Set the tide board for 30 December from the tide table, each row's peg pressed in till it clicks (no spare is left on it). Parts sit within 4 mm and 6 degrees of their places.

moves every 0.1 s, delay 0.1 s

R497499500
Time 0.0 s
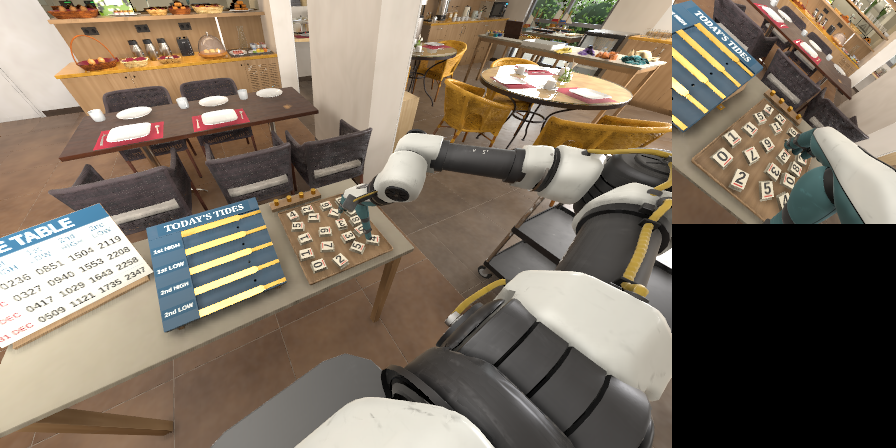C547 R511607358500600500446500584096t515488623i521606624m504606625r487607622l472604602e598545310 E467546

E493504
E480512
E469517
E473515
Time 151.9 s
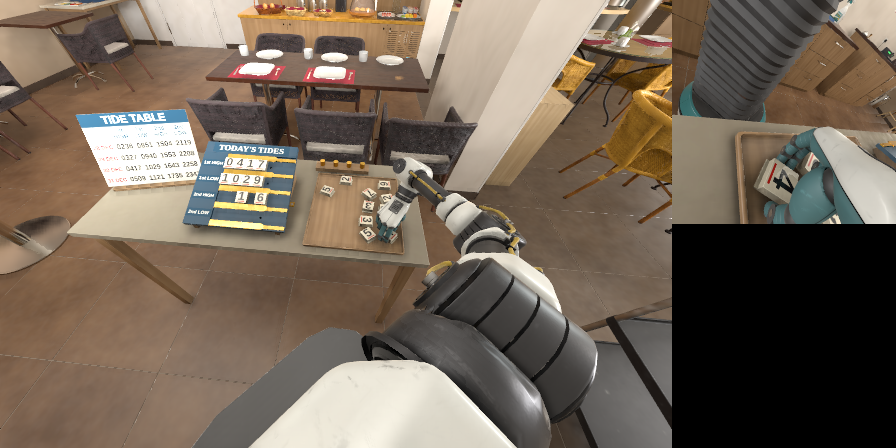C551 R548661372499600500431499428040t515517624i524572625m507573626r490540566l479539560e576592317 E460550

Rt501504499m500497499
Rt501512498i499493499m499493498r500500498l500500498
Rt502521495i498490497m499489496r500500497
R499497499t502522495i498489497l500500497
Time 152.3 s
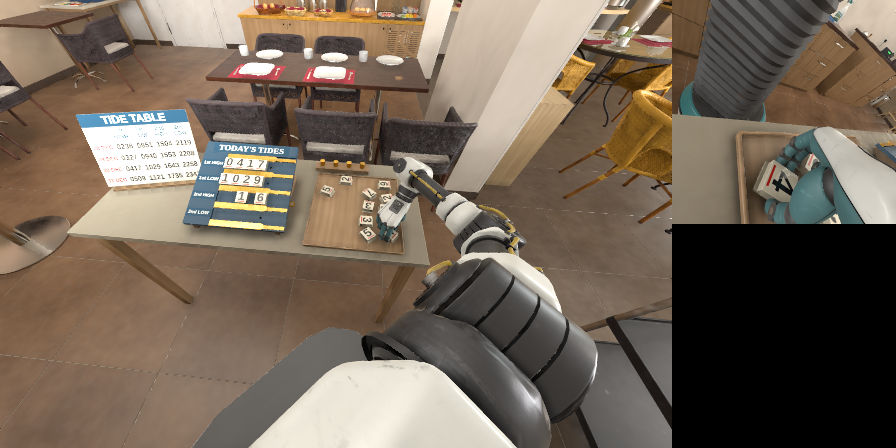C551 R548661372499600500431499428036t515519624i524570625m506570625r490540565l479540559e576592317 E460550

R499494499t502523494i499488497m500488496r500500497
R500489499r500500497l501500498
R500481499t501523495l501501498
R498474500501501500500r500500497l501501498
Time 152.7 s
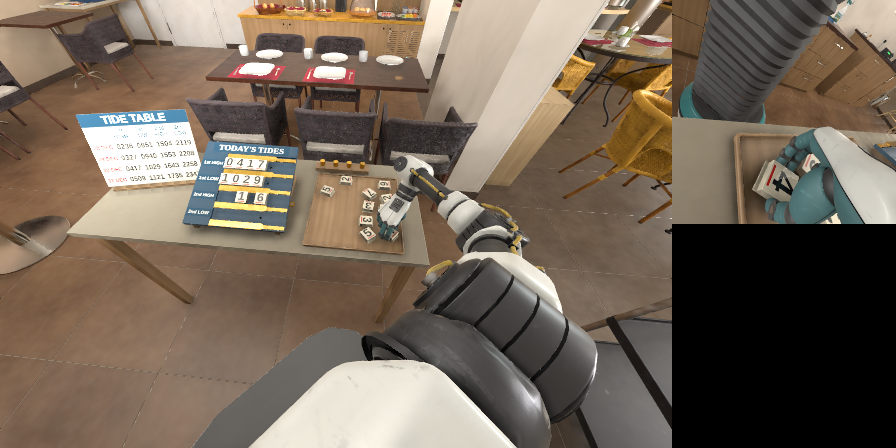C551 R548659372499600500431499428034t515520624i524570625m507570625r490540561l479540556e576591317 E460550

R489471501502503500500
R478472503502506501500m499489497r500501497l500500498
R463477506503509503500
R450483509505513504500t502521495i499490498m499490497l500500498
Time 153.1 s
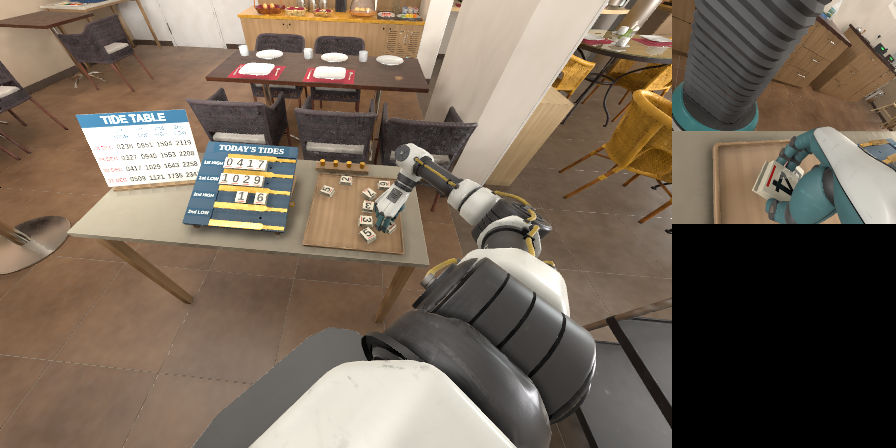C551 R542648373499600502427501432034t515520624i524569625m507570625r490541558l479540554e581584318 E460550

R439488510506516505500r499501498l500501498
R433489511507518505500t501519496i499491498
R431490512508518505500m500491497
R430490513509518505500t501518496r500502499l500501499
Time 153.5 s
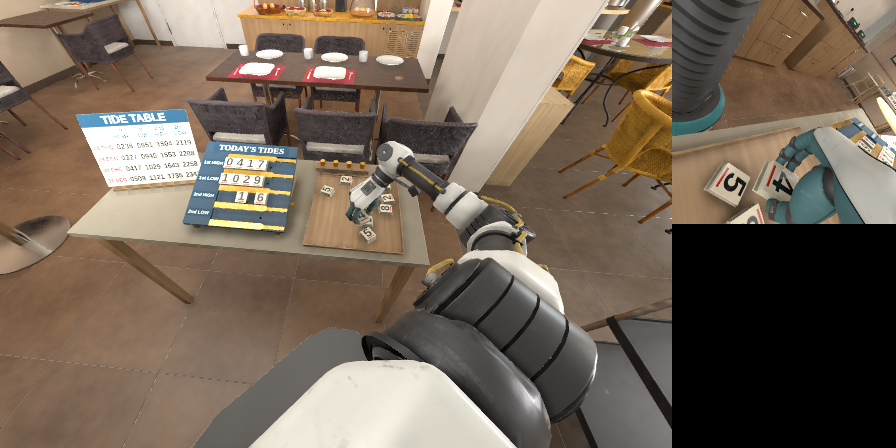C551 R518644378494599511414501449035t515520624i524570625m506570625r490542556l478541552e578588318 E460550

R430490513510518505500
R430489513510518504500t501517496i499492498
R432490513510518503500
R432489514509518503500
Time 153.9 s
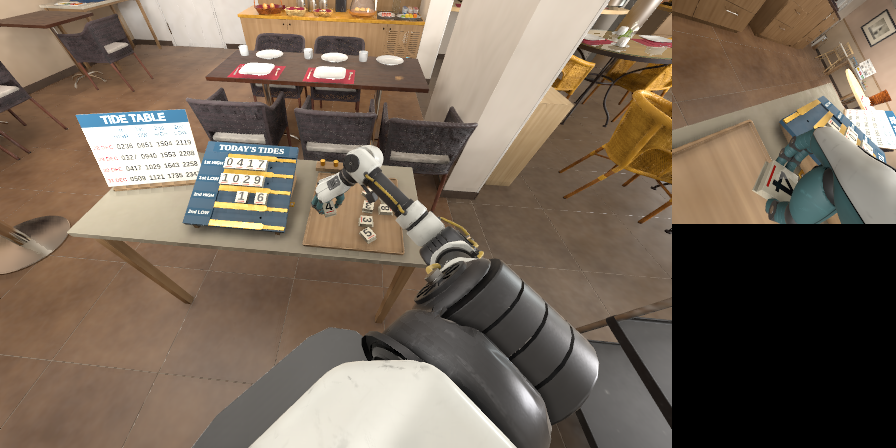C551 R491640384493597525404500472035t514520624i524570625m507570625r490543556l478542551e561604316 E460550

R434490513509518502500t502519496i499491498
R436492512509518501500t502521495m499490497
R441493510509516500500i498490498
R449494507508513499500
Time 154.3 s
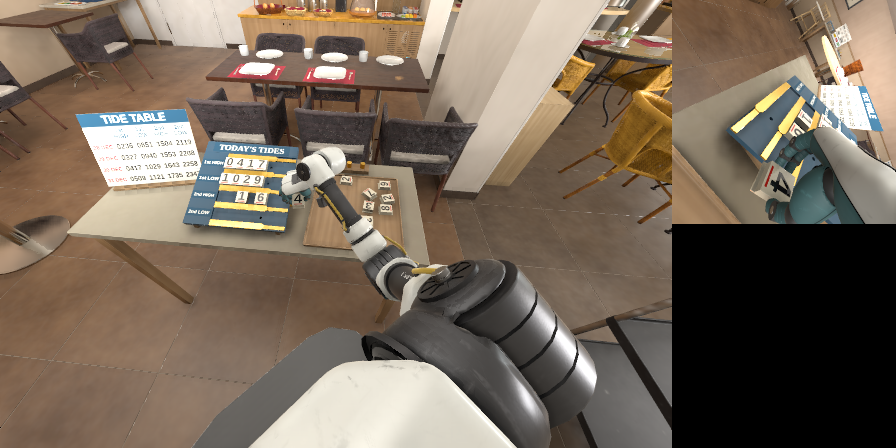C551 R465637390498593537400499497035t515520624i524569625m506570625r490543556l478542551e530616312 E460550

R462496504506510499500
R474498501504506499500
R488499499502503499500t501520496
R496499499
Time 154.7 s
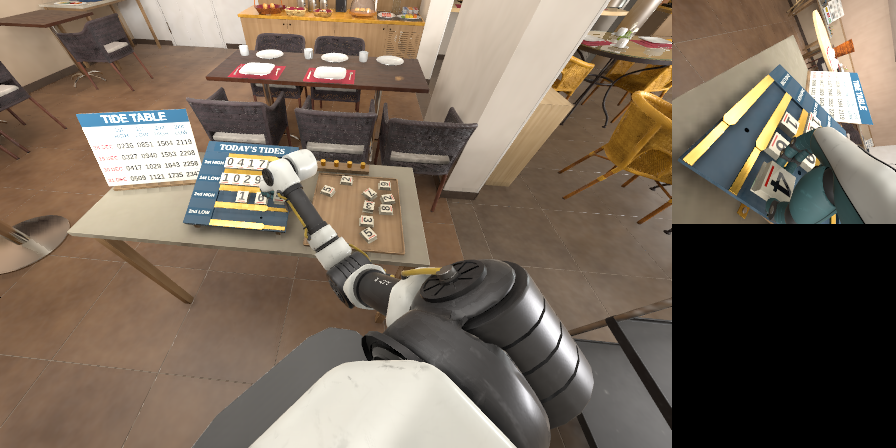C551 R452635393504590543400500509035t515520624i523570625m506570625r490543556l478542551e510616307 E460550

R500498499501500500500
Rt501519496i499491498m500491497
Rt501518496
R499501499t501517496i500492498m500492497
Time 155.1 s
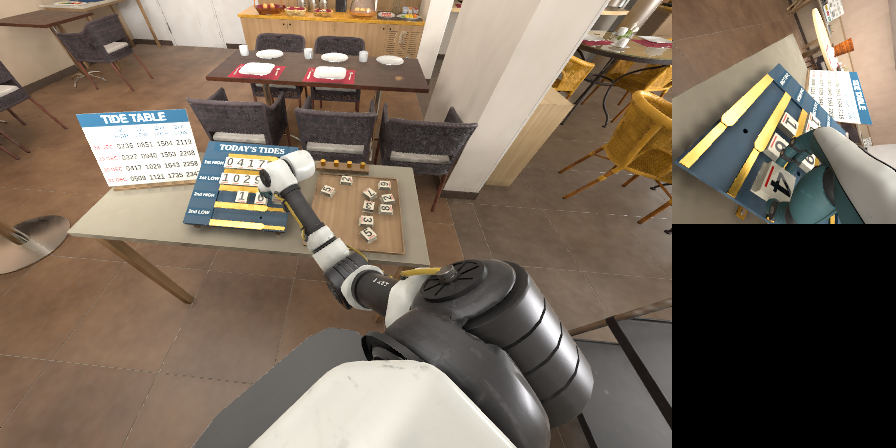C551 R451635393504590544400500509035t514520624i523569625m506569625r490543556l478542551e508616306 E460550

R499506501
R499510502
R500511503501500501500
R501510503t502520496i499491498m500491497
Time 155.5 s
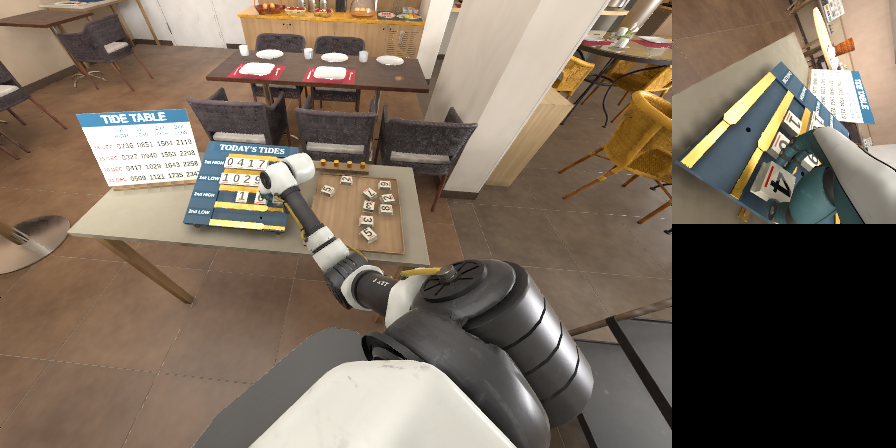C551 R451639394504590544400500509035t514519624i524569625m506569625r490543556l478542551e508616306 E460550

R501509503t502521496
R500506501t502521495
R499503499
R498501498499500500500t502519496m499491497
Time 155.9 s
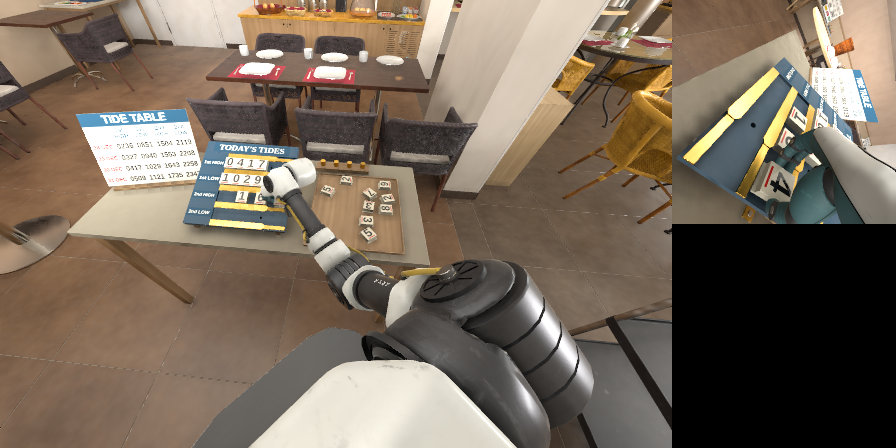C551 R451643395503590544400499509035t514520624i524569625m507570625r490543556l478542551e509616306 E460550

R498501498497500500500
R498501499494500500500
R498502501491500500500t502518497i499492498m500492498
R495502501492500501500
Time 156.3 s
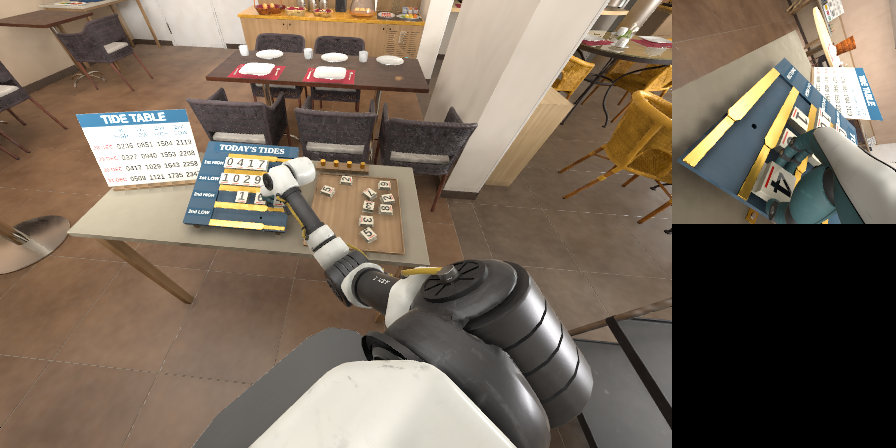C551 R450643395503592540400499510035t514519624i524569625m506569625r490543556l478542551e508615307 E460550

R490501500
R484501500498500500500
R479501501
R474501501
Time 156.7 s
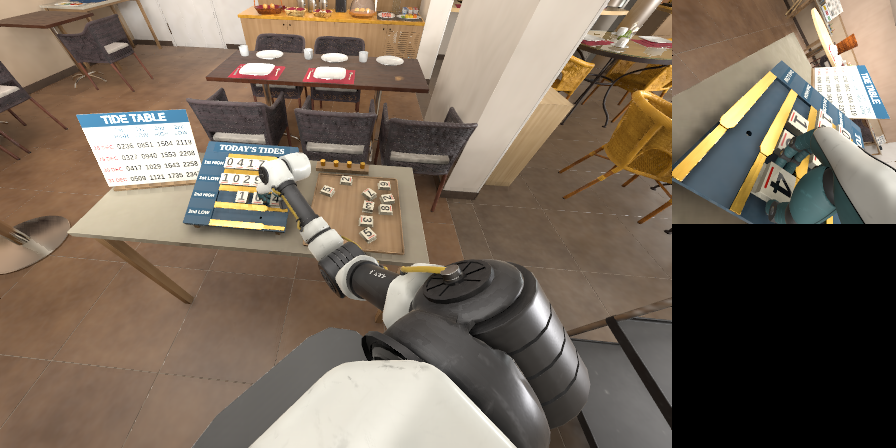C551 R446644397503594534400499510035t514519625i524569625m507569625r490543556l478542551e505612311 E460550

R470499501501499500500
R472499501
R478498500
R487498499t502517496i499493498m499493498
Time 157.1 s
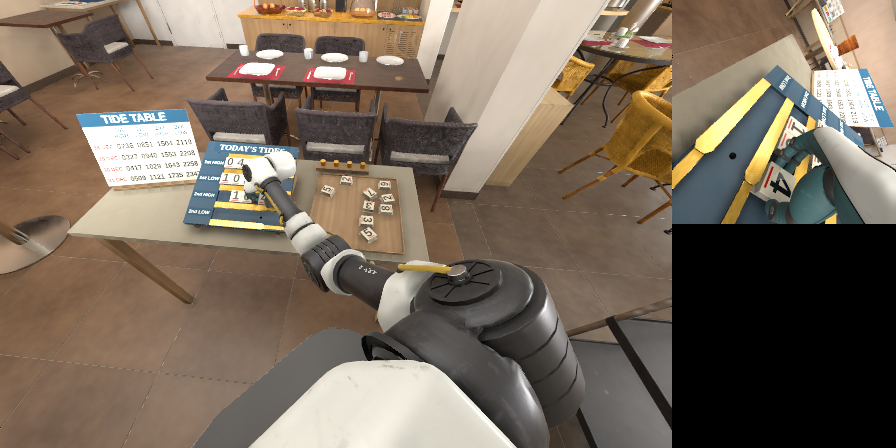C551 R435643397503594535400499509035t514519625i524569625m507569625r490543556l478542551e497607312 E460550

R494498498m499494498
Rt502516497i499494499
Rt502518497i499493499m500493498
Rt503521495i499491498m500491497
Rt502516497i499492498m500493498
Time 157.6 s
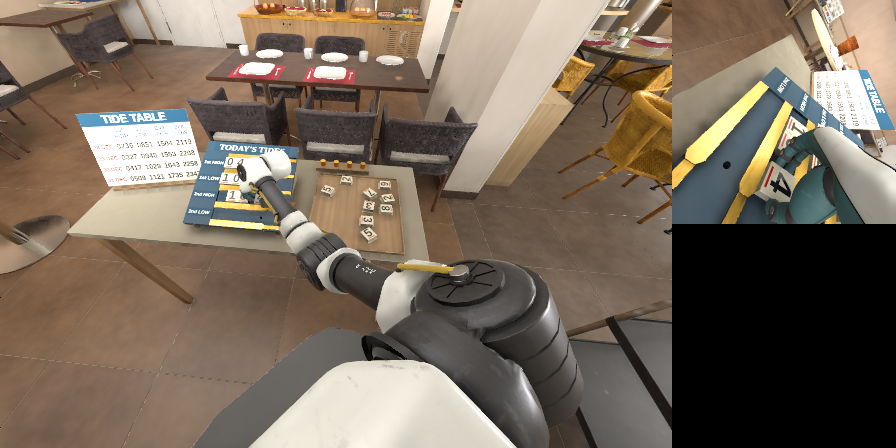C551 R433643397502594535400499509035t514519624i524569625m506569625r490543556l478542551e494605312 E460550

Rt501505499i500497499m500498499
R501498498t500499500i500501500m500501500
R501494497t500497500i500504500m500503500
R501490496500501500500t500495500i500505500m500505500
R502482493500502500500t500493500i500509500m500510500r500498504l500498503
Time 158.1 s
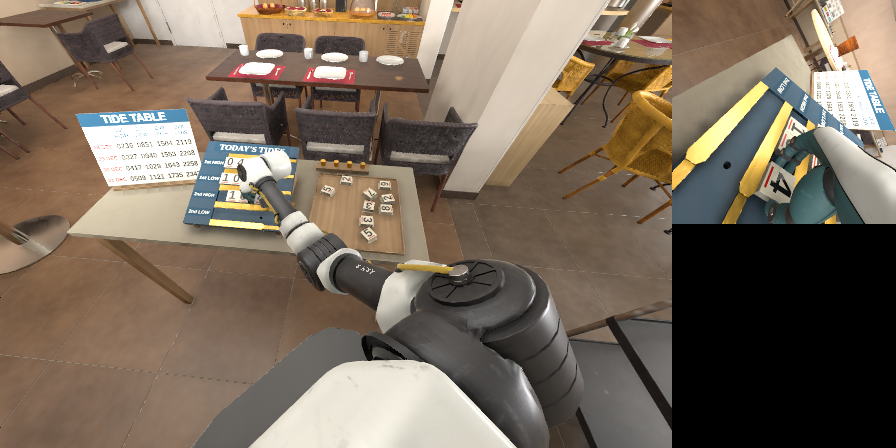C551 R434643397502594535400499509039t514517624i524571625m506571625r490543556l478542551e494605312 E460550

R506477491500503500500t501497500i500507500m500508500l500499503
R518478491500509500500t501500500i500504500m500504500r500498507l501498506
R533484491500516499500r500500504l500499502
R550494492499524499500r500500503l501498504
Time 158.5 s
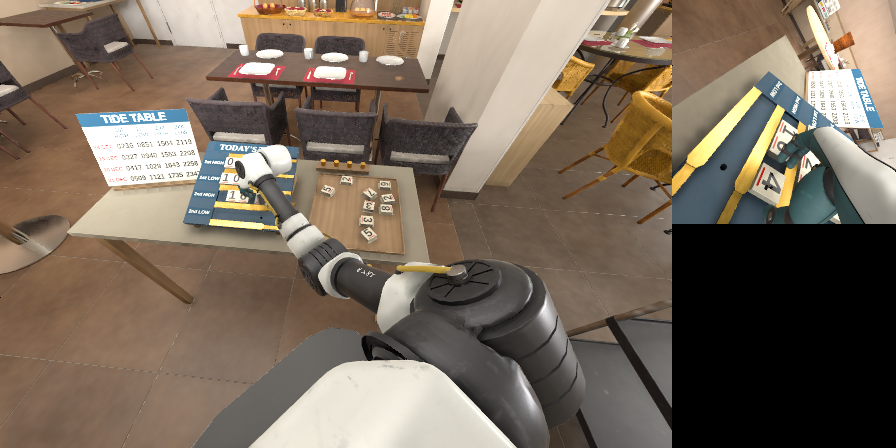C551 R437636394504594535401499515052t515513624i524579625m506580625r490541560l478541554e496608309 E460550

R563500494499529499500r500500502l501499503
R569506495500532499500r500500502
R571508495500534499500r500500502
R571511495500534500500r500500502l500500501
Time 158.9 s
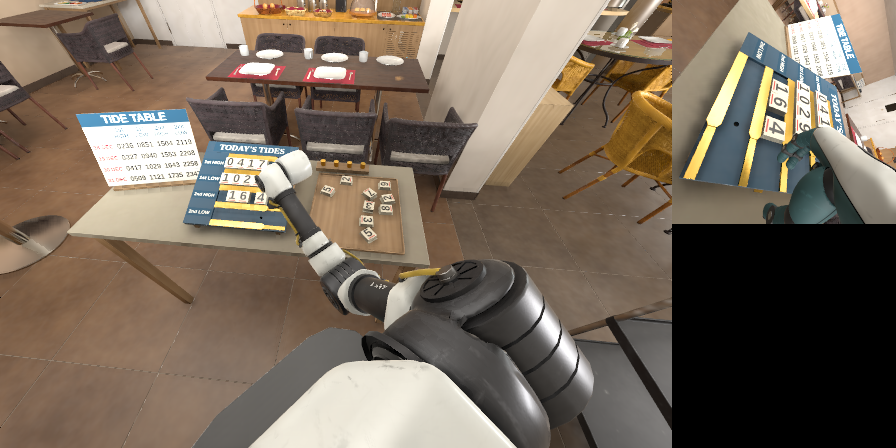C551 R460636392517594530414500550050t515514624i524579625m506579625r490541564l479539558e509618303 E460550

R571511495500534500500
R571513495500534499500r500499501
R571514496500534499500
R571516496500533499500
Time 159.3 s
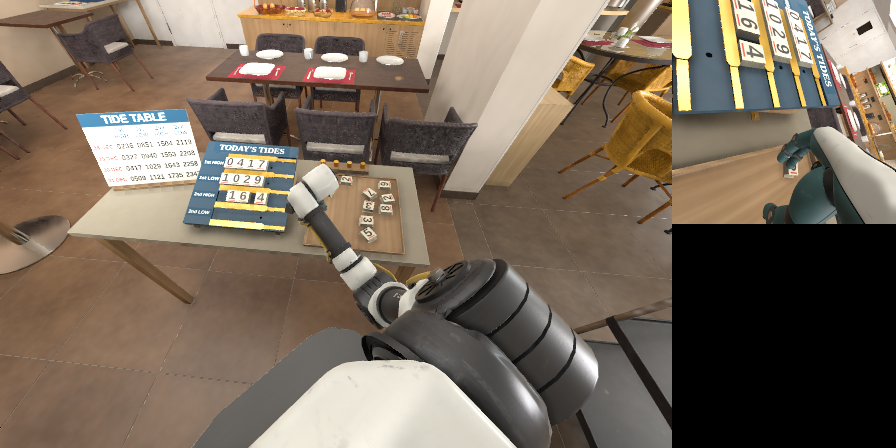C551 R490641390528594518446500584050t515514624i524579625m506579625r490541566l479539559e527624298 E460550

R569516496500532499500
R562514497500530499500
R554512497500526500500
R539509498500519500500
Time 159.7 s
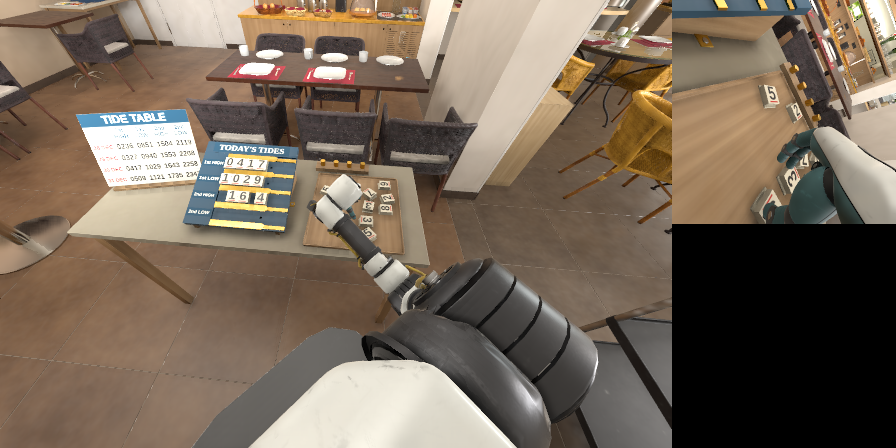C551 R517648388534594504488500599050t515514624i524579625m506579625r490540566l479539559e546623297 E460550

R525505498501512499500
R512501499
R503499499500502499500
hold
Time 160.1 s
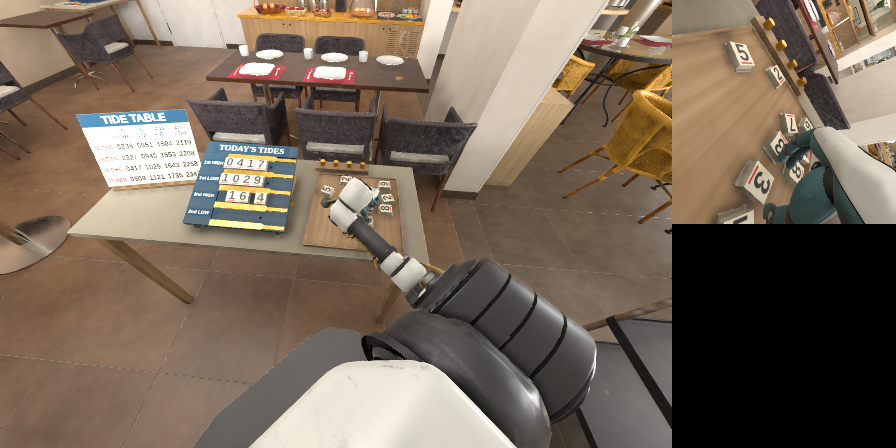C551 R529651387534594498508500600050t515514624i524579625m506579625r490540566l479539559e554620297 E460550

hold
hold
hold
R498502499t500501500m500499500
R497505499t500507499i500497499m500496499r500500499
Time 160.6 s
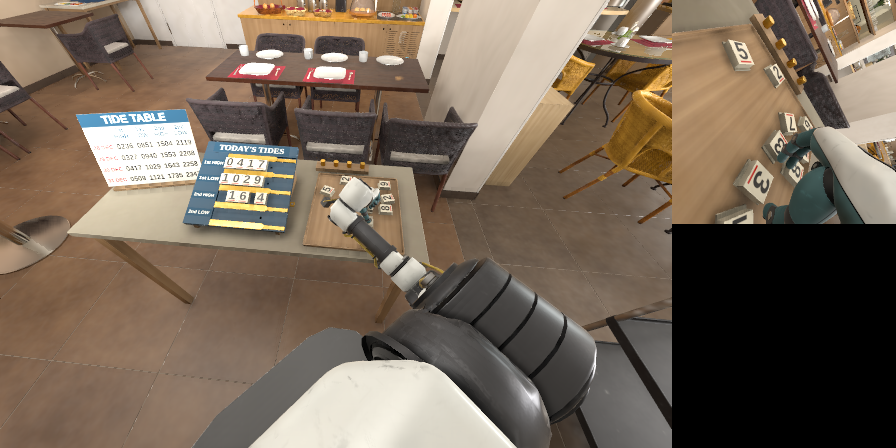C551 R529651387535594497508500600050t515514624i524579625m506579625r490540566l479539559e554620298 E460550

R496510500500501501500t500501500i500499500m500499500r500500501
R495513500t500508499i499495500m500496499r500500499l500500499
R496515500t500498500i500500501m500501500r500500501l500500501
R498515499
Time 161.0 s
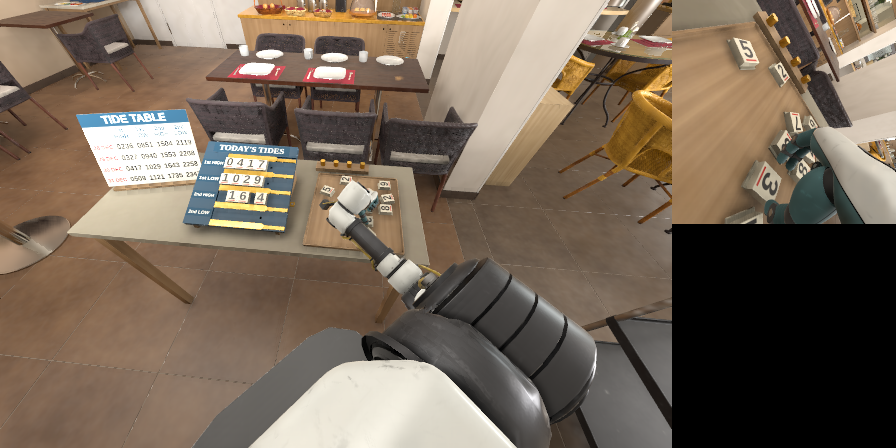C551 R528655387534594497509500600044t515518624i524577625m506577625r490540566l479539559e551621297 E460550

R499512499l500500501
R500507499
R500502499
hold
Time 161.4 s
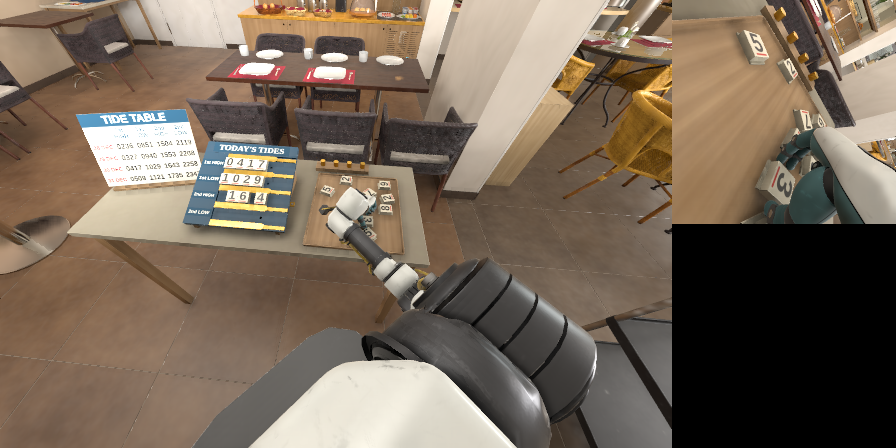C551 R528660387534594497509500600046t515516624i524577626m506578625r490540566l478539560e549623295 E460550

hold
Ri500500499
hold
R499500500
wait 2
